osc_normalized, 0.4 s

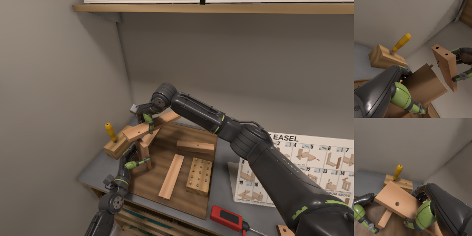R 597 9 219, -1 9 -100, 87 49 3, 53, tips 14 11 125, 22 79 125, 4 80 126, -12 80 122, -28 74 109. L 557 46 104, 52 -86 0, -86 -52 -1, 85, tips 15 3 125, 21 -98 126, 4 -97 126, -12 -97 122, -28 -96 106. Base. Head -13 38. Camera 108 -19 636, 77 -17 -61, -22 -98 0

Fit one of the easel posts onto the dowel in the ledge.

[-0.001, 0.006, -0.029, -0.033, -0.031, -0.002, 0.20, 0.008, 0.000, 0.000, 0.000, 0.000, 0.000, 0.000, 0.000, 0.000, 0.000, 0.000, 0.000, 0.000, 0.000, 0.000, 0.000, 0.000, 0.000, 0.000, 0.000, 0.000, -0.48, 0.000, 0.000, 0.000, 0.000, 0.000, 0.000, 0.000, 0.000, 0.000, 0.000, 0.000, 0.000, 0.000, 0.000, 0.000, 0.000, 0.000, 0.000, 0.000, 0.000]
